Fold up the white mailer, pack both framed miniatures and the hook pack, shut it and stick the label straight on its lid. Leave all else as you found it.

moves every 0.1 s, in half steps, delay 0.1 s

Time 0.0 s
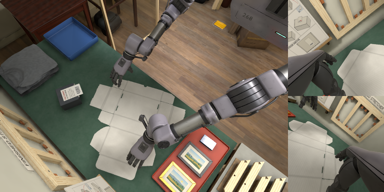C565 R479725383500600500435500424096t515488623i526605624m505606625r484606622l460602603e550658458 L501722281500600500565500576096t515512623i526395624m505394625r484394622l460398603e584624308

hold
B499498501
B496492504
B493484509
B489475514
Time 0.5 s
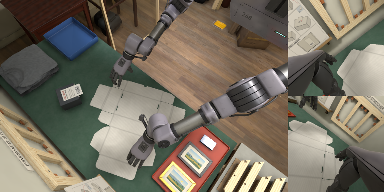C565 R478725384500600500436500423096t515488623i526605624m505606625r484606622l460602603e548658460 L501722283500600500564500577096t515512623i526395624m505394625r484394622l460398603e583624311

B486468518
B482460522
B480454526
B478447530
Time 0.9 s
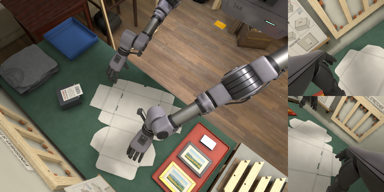C565 R472725389500600500440500420096t515488623i526605624m505606625r484606622l460602603e540658467 L500722290500600500560500580096t515512623i526395624m505394625r484394622l460398603e581624320

B476442533
B474439534
B472436536
B471433537
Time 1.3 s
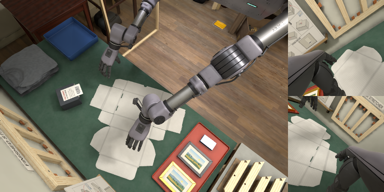C565 R458725400500600500449500414096t515488623i526605624m505606625r484606622l460602603e515659486 L497722304500600500551500586096t515512623i526395624m505394625r484394622l460398603e574624345

B471432538
B472433538
B473434538
B473435537
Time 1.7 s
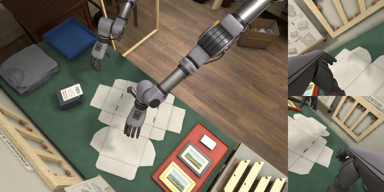C565 R443725409500600500459500409096t515488623i526605624m505606625r484606622l460602603e491658501 L493722318500600500541500591096t515512623i526395624m505394625r484394622l460398603e564624367

B474438534
B475442532
B477447529
B480454526
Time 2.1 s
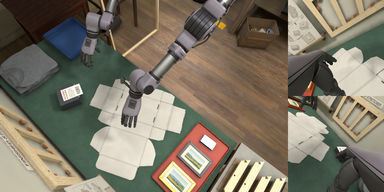C565 R430725416500600500466500406096t515488623i526605624m505606625r484606622l460602603e473658509 L487722329500600500534500594096t515512623i526395624m505394625r484394622l460398603e556624381

B483460523
B486467519
B489476514
B492484509
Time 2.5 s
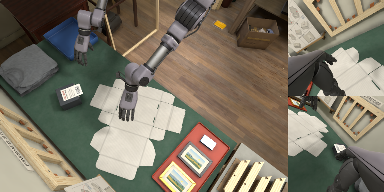C565 R421725419500600500473500404096t515488623i526605624m505606625r484606622l460602603e454658517 L483722336500600500527500596096t515512623i526395624m505394625r484394622l460398603e547624395

B496492504
hold
hold
hold
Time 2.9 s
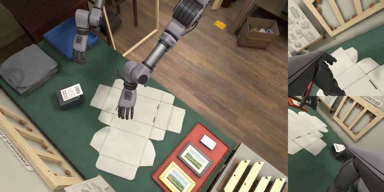C565 R420725420500600500473500404096t515488623i526605624m505606625r484606622l460602603e452658518 L483722337500600500527500596096t515512623i526395624m505394625r484394622l460398603e546624397

hold
hold
hold
L500502496498498505500
L501506488497496511500
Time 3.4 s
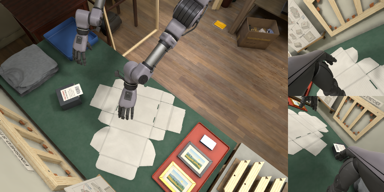C565 R420725420500600500473500404096t515488623i526605624m505606625r484606622l460602603e452658518 L483722337499600500526501596096t515512623i526395624m505394625r484394622l460398603e546624397

L503510480493494517500
L505514475490492524500
L506518472490490532500
L508518473490490537500
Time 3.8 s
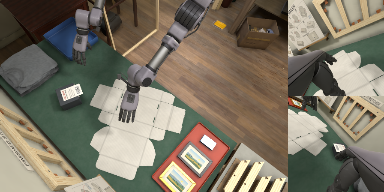C565 R420725420500600500473500404096t515488623i526605624m505606625r484606622l460602603e452658518 L483724332483598493520510597096t515512623i526395624m505394625r484394622l460398603e549628397

L512516471490490544500
L513510473490494549500
L515504476487502552500
L508484480482512551500
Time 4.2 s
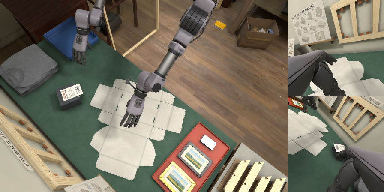C565 R420725420500600500473500404096t515488623i526605624m505606625r484606622l460602603e452658518 L484726326452587485511523597096t515512623i526395624m505394625r484394622l460398603e557636397

L496460484473528544500
L478430489462546534500
L469414501450562520500e516524512
L468408512442572506500e509522513
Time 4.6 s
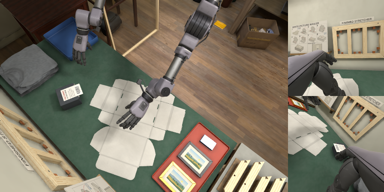C565 R420725420500600500473500404096t515488623i526605624m505606625r484606622l460602603e452658518 L480713324429568483530551581096t515512623i526395624m505394625r484394622l460398603e562641398

L481422528443576494500e507518512
L499440537447574485500e506512508
L519462540456570476500
L539478538460566467500
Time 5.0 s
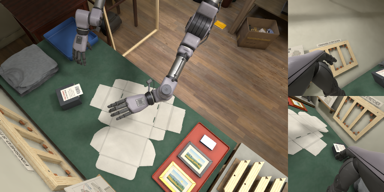C565 R420725420500600500473500404096t515488623i526605624m505606625r484606622l460602603e452658518 L479700331430571496566568532096t515512623i526395624m505394625r484394622l460398603e563644401

L557490531467560459500
L574500524474552455500
L584500514479544452500
L594500506483536450500
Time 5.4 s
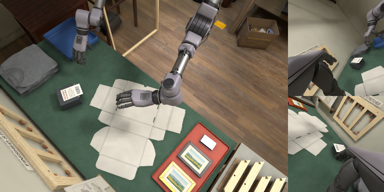C565 R420725420500600500473500404096t515488623i526605624m505606625r484606622l460602603e452658518 L495700337455589502589545490096t515512623i526395624m505394625r484394622l460398603e564647403

L593496500488526452500
L588494499492520455500
L582488497494514458500
L572486498496510466500
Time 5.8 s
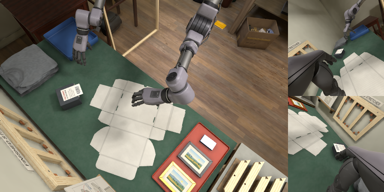C565 R420725420500600500473500404096t515488623i526605624m505606625r484606622l460602603e452658518 L512700337483599501595517475096t515512623i526395624m505394625r484394622l460398603e565648403

L556488499498506474500
L540490499499504480500
L522494499500502487500
hold
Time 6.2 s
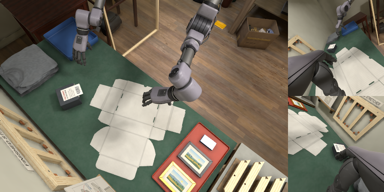C565 R420725420500600500473500404096t515488623i526605624m505606625r484606622l460602603e452658518 L524697337501600499596499471096t515512623i526395624m505394625r484394622l460398603e565648404

hold
L499500498
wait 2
Rm500495500r500499500
Rm500471496r502482501l501495503
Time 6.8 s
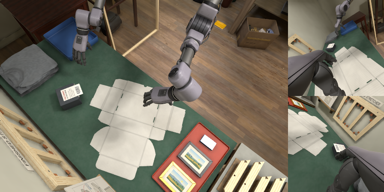C565 R420725420500600500473500404096t515488623i526605624m505606625r484606622l460602603e452658518 L524697337502600500596498471096t515512623i526395624m505394625r484394622l460398603e565648404

Rm500447477r504452489l507468506
Ri500499500m500449460r505439461l512441488
Rm500470456r503458450l511446461
Rr501485459l505472452
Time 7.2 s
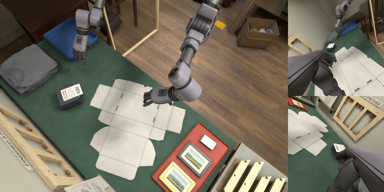C565 R420725420500600500473500404076t515488623i526605625m505553602r488555608l468565608e452658518 L524697337502600500596498471096t515512623i526395624m505394625r484394622l460398603e565648404

Ri500501500r500498481l500495470
Rr500500493l500500491
R504498498500498500500t500501500i499494501m500500499l500500497
R532484488497488495500t500504501i499490501
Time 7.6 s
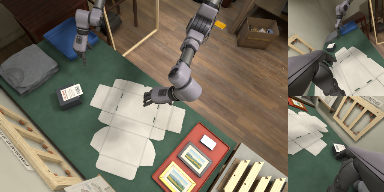C565 R420725420500600500473500404071t515488623i526605625m505543575r489540567l473537561e452658518 L524697337502600500596498471096t515512623i526395624m505394625r484394622l460398603e565648404

R568470475494478489500t500508501i499489500
R588462469492470486500t500510501i499490499
R594458468492468486500t500511501i499490495
R593456466492468486500t500510497i499492492
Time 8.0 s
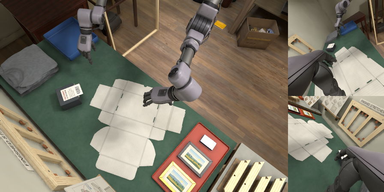C565 R434719415507600497489497401054t515498624i524590625m505544575r489540566l473537559e455660517 L524697337502600500596498471096t515512623i526395624m505394625r484394622l460398603e565648404

R593460466492468486500t500511491
R593460466492468484500t500509490i500496493
R593458466492468484500t500504493i500496494
R591458467492468484500t500503495i500498497
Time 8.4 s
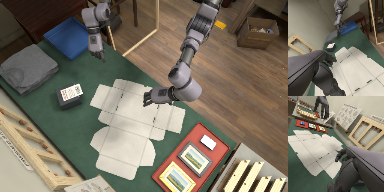C565 R453710408518598494511492401036t515511616i524581615m505544575r489540566l473537559e462665512 L524697337502600500596498471096t515512623i526395624m505394625r484394622l460398603e565648404

R591460467492468484500t500505499i500496499m500500499r500500499
R593460466492468486500t500500499i500500499m500500499r500499500
R594460464492468486500t500501500i500498499r500499500
R592460464494470485500t500505499i500495499m500500498r500500498l500501498
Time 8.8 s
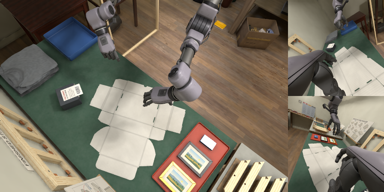C565 R473702402528596494532484407032t515514613i524578612m505544574r489540566l473537559e473671502 L524697337502600500596498471096t515512623i526395624m505394625r484394622l460398603e565648404

R587460467494470485500t500500498i500501500m500500501r500501500l500501500
R557474479494480489500m500500501l500500501
R522490490
R503500501
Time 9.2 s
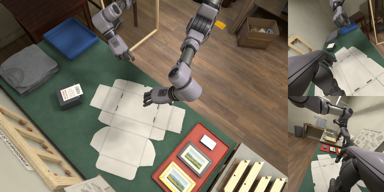C565 R487695396537593495545478414031t515515611i524578612m505544574r489540566l473538559e482673493 L525697336502600499596498471096t515512623i526395624m505394625r484394622l460398603e565648404

R500500500
hold
R500500500
hold
R500504500 L500504500
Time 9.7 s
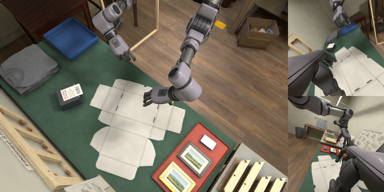C565 R488695396537593495546477414032t515514611i524579612m505544574r489540566l473537560e483673493 L524697337502600500596498471096t515512623i526395624m505394625r484394622l460398603e565648404

R500514500e499514498 L500514500e500516500
R500526500e499528498 L500524500e500528500
R500536500e496540497 L501536502e500540500
R500542500500498500500e499542498 L500544500e500542500
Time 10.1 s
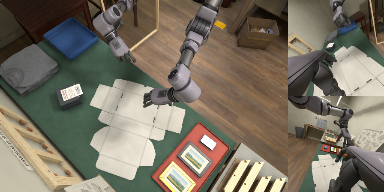C565 R488699396537593495546477414032t515514611i524579612m505544574r489540566l473537560e483676493 L524701337502600500596498471096t515512623i526395624m505394625r484394622l460398603e565651404

R500552500e500544500 L500554500e500544500
R500554500500500500500e501542502 L500552500e502544499
R500550500e501544502 L500548500e500544500
R500544500e500544500 L500544500e500544500
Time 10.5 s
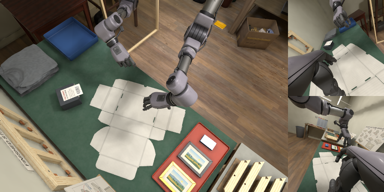C565 R488711396537593496546477414032t515514611i524579612m505544574r489540566l473537560e483687493 L524713337502600500596498471096t515512623i526395624m505394625r484394622l460398603e565662404

R500542500e500544500 L500544500e500544500
R500540500e500544500 L500540500e500544500
R500542500e500544500 L500540500e500544500
R500544500e500544500 L500544500e500544500
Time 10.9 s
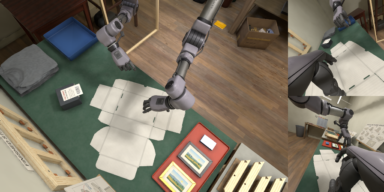C565 R488719396537593496546477414032t515514611i524579612m505544574r489540566l473537560e483694493 L524721337502600500596498471096t515512623i526395624m505394625r484394622l460398603e565669404

R500546500e500544500 L500546500e500544500
R500544500e500544500 L500544500e500544500
R500542500e500544500 L500542500e500544500
R500542500e500542500 L500542500e500544500
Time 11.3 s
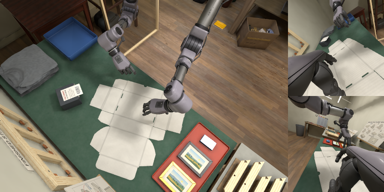C565 R488728396537593496546477414032t515514611i524579612m505544574r489540566l473537560e483703493 L524730337502600500596498471096t515512623i526395624m505394625r484394622l460398603e565678404

R500544500e500544500 L500544500e500544500
R500542500e500542500 L500542500e500544500
R500542500e500544500 L500542500e500544500
R500542500e500544500 L500542500e500544500
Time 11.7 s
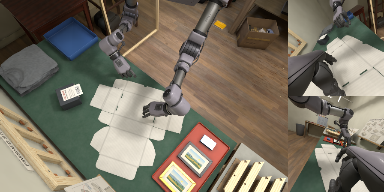C565 R488738396537593496546477414032t515514611i524579612m505544574r489540566l473537560e483714493 L524740337502600500596498471096t515512623i526395624m505394625r484394622l460398603e565689404

R500542500e500544500 L500542500e500544500
R500544500e500544500 L500544500e500544500
R500542500e500544500 L500542500e500544500
R500534500e497544499 L500534500e500544500
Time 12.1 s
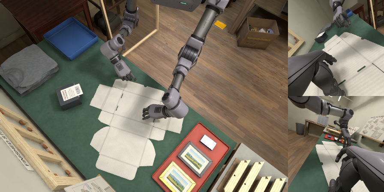C565 R488747396537593496546477414032t515514611i524579612m505544574r489540566l473537560e483724493 L524749337502600500596498471096t515512623i526395624m505394625r484394622l460398603e565698404

R500520500e497532499 L500520500e500532500
R500510500e499516498 L500510500e500516500
hold
hold
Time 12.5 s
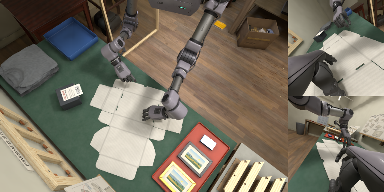C565 R488749396537593496546477414032t515514611i524579612m505544574r489540566l473537560e482728492 L524751337502600499596498471096t515512623i526395624m505394625r484394622l460398603e565703404

L500502500
hold
R500502500 L500502500
R500512500 L500514500
R500524500 L500532500
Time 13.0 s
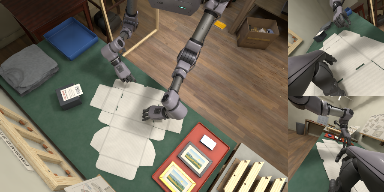C565 R488750396537593496546477414032t515514611i524579612m505544574r489540566l473537560e483728493 L524752337502600499596498471096t515512623i526395624m505394625r484394622l460398603e565703404

R500530500 L500542500
R498530501 L500540500
R498520501 L500528500
R499510503 L503522501
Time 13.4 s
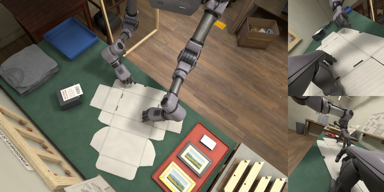C565 R488756396538593496546477414032t515514611i524579612m505544574r489540566l473537560e483728493 L524758336500600500596500470096t515512623i526395624m505393624r484394622l460398603e566702403

L502520504
Lm500501502
Lm500502503
hold
R498500501
R498512501 L500520504m500502503
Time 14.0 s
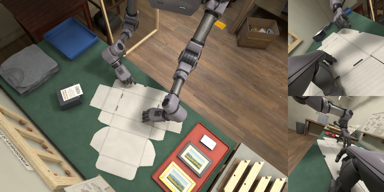C565 R488756396537593496546477414032t515514611i524579612m505544574r489540566l473537560e483728494 L524758336498600500595501470096t515512623i526394624m505393624r484394622l460398603e567702403

R497524499 L500524504
R498524501
R498514501
R500506496
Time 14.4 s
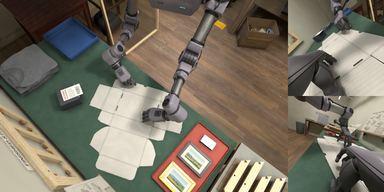C565 R488760396537593496546477414032t516514611i524579612m505544574r489540566l473537560e483728493 L524758336498600500595502470096t515513623i526394624m505393625r484394622l460398603e567702402

R501506486
R506506481
R508504482t498500501
R508504489495502503500 Lt499499500
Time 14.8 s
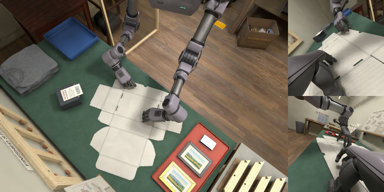C565 R488760393537593496546478414033t517513610i524579612m505544574r489540566l473537560e486728489 L524758336497600500595502469096t515513623i526394624m505394625r484394622l460398603e567702402

R505502497489504508500t497500501
R501502502483504511500 Lm500502503
R501502502479504511500 Lt499498501
R501500502481506510500
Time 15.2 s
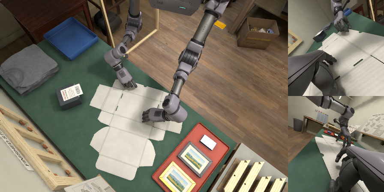C565 R489760392531594488545474415034t516512611i524579612m505544574r489540566l473537560e491728492 L524758336497600500595503470096t515513623i526394624m505393625r484394622l460398603e567702402

R501500502481506510500
R501500502480504509500t497502500
R498500501480504509500t497502500
R498500501479506507500
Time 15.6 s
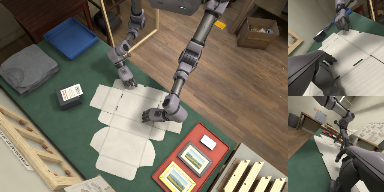C565 R489759392524594475544466417034t516513611i524579612m505544574r489540566l473537560e495727498 L524758336497600500595503470096t515512623i526394624m505393625r484394622l460398603e567702402

R498498501478506505500 Lm500503502
R499496503477506503500
R498496501475506504500t497502500
R498492501471508502500
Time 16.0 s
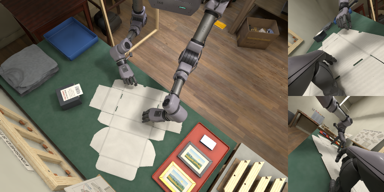C565 R489758392520590462542457420033t515513611i524579612m505544574r489540566l473537560e497726503 L524758336497600499595503470096t515512623i526394624m505393625r484394622l460398603e567702402

R496486502465508498500 Lm500504502
R495480503462508497500
R494476501466508496500
R495474498474504494500t501501500
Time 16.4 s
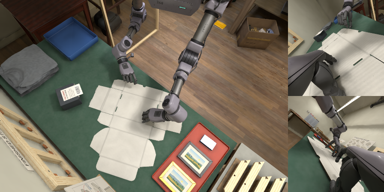C565 R488754391517578440537438430032t513514611i524579612m505544574r489540566l473537560e495724513 L524758336497600499596502471096t515512623i526394624m505392625r484394622l460398603e567702402

R495472498482502492500t502499500 Lt499499500m500505502
R494468492490500494500t502499500
R495466487495498496500
R492466477502494495500 Lm500505502
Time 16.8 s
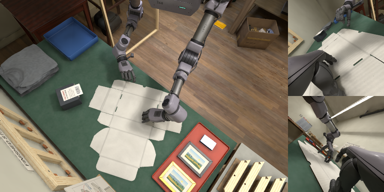C565 R487748389519570432533430437032t515514611i524579612m505544574r489540566l473537560e490724514 L524758336497600499596502471096t515512623i526394624m505393625r484394622l460398603e567702402

R488466470505490493500 Lm500506503
R484470452507486492500 Lt500498500
R480478433509482491500
R478494421512478493500 Lm500507503
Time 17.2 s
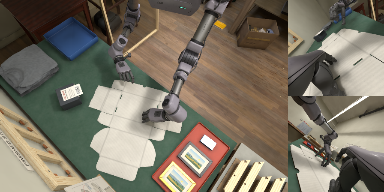C565 R485742383527571435534430437033t515514611i524579612m505544574r489540566l473537560e485726506 L524758336497600499596502471096t515512623i526394624m505392625r484394622l460398603e567702402

R480514420514476501500 Lt500497501
R486534428518478508500 Lt500497501
R489548433524484515500
R493554449528490519500 Lt500497500m500507502
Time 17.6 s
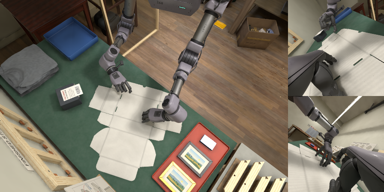C565 R482745365536578450546438436033t515514611i524579612m505544574r489540566l473537560e477727477 L524758336497600499595502470096t515511623i526394624m505393625r484394622l460398603e567702402

R496548468526494520500
R502510504516500512500 Lm500508502
R507466539501508502500 Lm500508503
R505454572494514497500 Lm500509503
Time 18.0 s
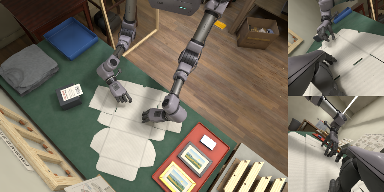C565 R481752360529588462554452430033t515514611i524579612m505544574r489540566l473537560e480726469 L524758335498600499595502470096t515510623i526394624m505392625r484394622l460398603e567702402

R500466589495518496500
R488490592500518500500 Lm500509503
R473508589505514502500
R450522572510506502500
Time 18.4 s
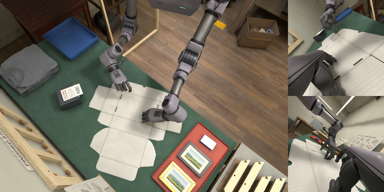C565 R480745377525587457544450425033t515514611i524579612m505544574r489540566l473537560e480727493 L524758336498600499595502470096t515510623i526394624m505393625r484394622l460398603e567702402

R432526547514498497500
R443520526512496496500 Lm500510503
R474510511
R498504505
